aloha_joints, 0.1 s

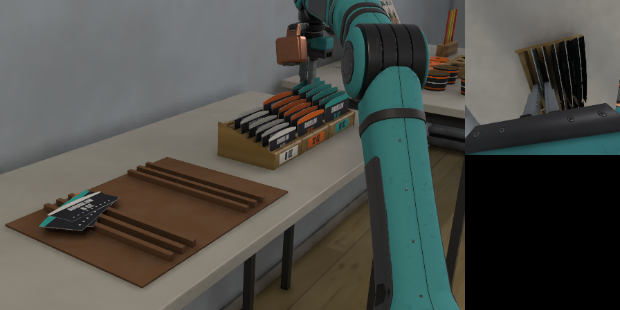R joints 54 32 56 0 92 -141, 585 -734 105, 0 0 -100, -100 6 0, 10. Camera 16 602 430, 48 -81 -34, -86 -51 2
[0.951, 0.553, 0.980, 0.000, 1.602, -2.457, 0.09]

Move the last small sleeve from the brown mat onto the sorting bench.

[0.950, 0.552, 0.955, 0.000, 1.628, -2.456, 0.09]
